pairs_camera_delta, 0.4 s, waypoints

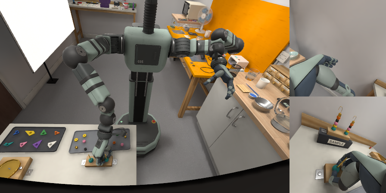R -178 296 627, 19 83 52, -58 52 -62, 8, tips 15 24 90, 15 53 92, 5 36 57, -9 35 50. L 297 -30 557, -61 78 -15, -77 -53 36, 81, tips 13 10 103, 18 -89 104, 3 -89 105, -11 -90 102. Base. Camera 682, 9 -73 -68

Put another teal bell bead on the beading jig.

R: position x=+0 y=+4 z=+4 rotation rx=-0.1 ry=+0.1 rz=-0.1 grip=-1 thumb thumb_x=+0 thumb_y=+0 thumb_z=+1 index index_x=+0 index_y=-1 index_z=+0 middle middle_x=+0 middle_y=+0 middle_z=+1 ring ring_x=+0 ring_y=+0 ring_z=+0 | L: position x=+0 y=+0 z=+0 rotation rx=-0.1 ry=+0.0 rz=+0.0 | base forward=+0 left=+0 turn_left=+0.0
